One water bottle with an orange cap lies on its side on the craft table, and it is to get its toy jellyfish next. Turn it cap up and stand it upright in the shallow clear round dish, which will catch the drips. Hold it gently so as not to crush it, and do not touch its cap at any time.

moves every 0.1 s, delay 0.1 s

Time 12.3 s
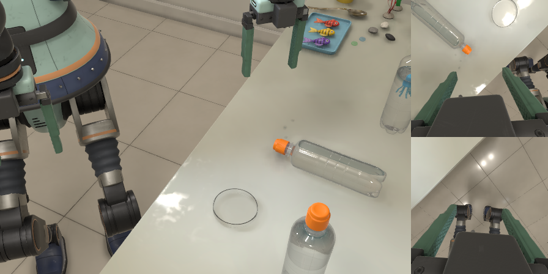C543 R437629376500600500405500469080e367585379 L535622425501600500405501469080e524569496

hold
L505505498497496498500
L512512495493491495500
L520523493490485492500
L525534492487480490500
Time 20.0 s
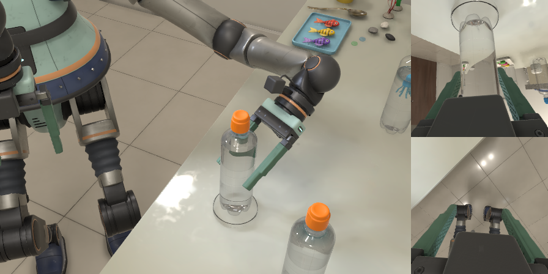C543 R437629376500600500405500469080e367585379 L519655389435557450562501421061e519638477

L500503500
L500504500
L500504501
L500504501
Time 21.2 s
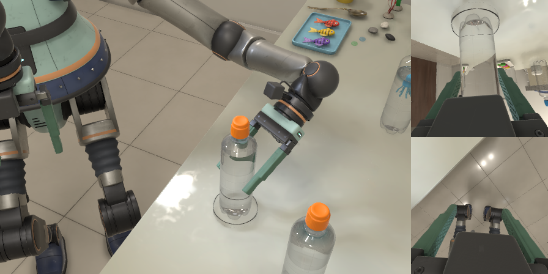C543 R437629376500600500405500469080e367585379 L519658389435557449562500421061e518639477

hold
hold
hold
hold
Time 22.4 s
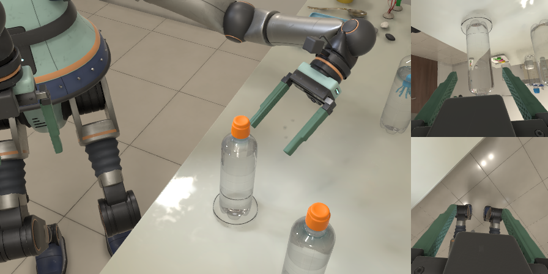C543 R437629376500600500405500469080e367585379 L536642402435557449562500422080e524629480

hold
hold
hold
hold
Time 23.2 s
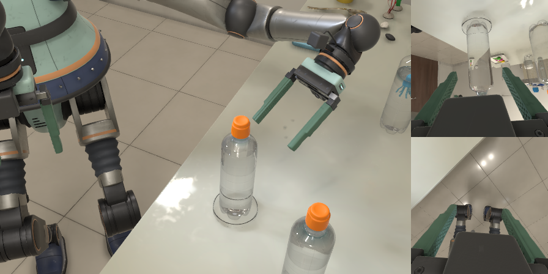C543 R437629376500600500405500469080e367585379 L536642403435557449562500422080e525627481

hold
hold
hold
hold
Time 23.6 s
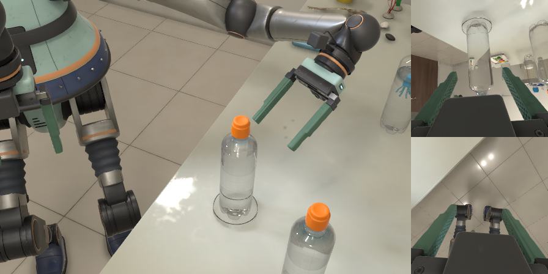C543 R437629376500600500405500469080e367585379 L536642403435557449562500421080e525627481

hold
hold
hold
hold
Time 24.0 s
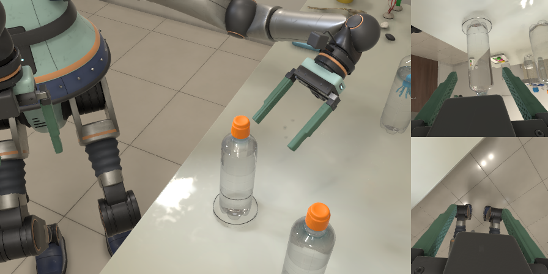C543 R437629376500600500405500469080e367585379 L536642403435557449562500421080e525627481

done
